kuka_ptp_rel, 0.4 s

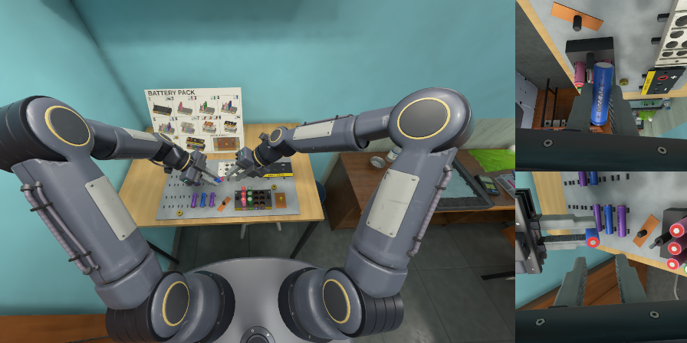R joints -3 40 21 106 22 30 -1, 432 70 187, -1 71 -71, 1 -71 -71, 30. L joints 2 35 -12 103 32 55 46, 446 144 138, -6 -64 -76, 98 -17 7, 17. Torso joints 538. Base. Camera 46 -2 742, 58 -2 -81, -3 -100 0

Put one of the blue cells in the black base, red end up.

R: PTP_REL {A1 0.01, A2 0.04, A3 -0.01, A4 -0.07, A5 -0.02, A6 0.05, A7 0.01}
L: PTP_REL {A1 -0.43, A2 -1.78, A3 1.35, A4 4.50, A5 6.30, A6 -3.23, A7 4.09}
L: GRIP(0.0)
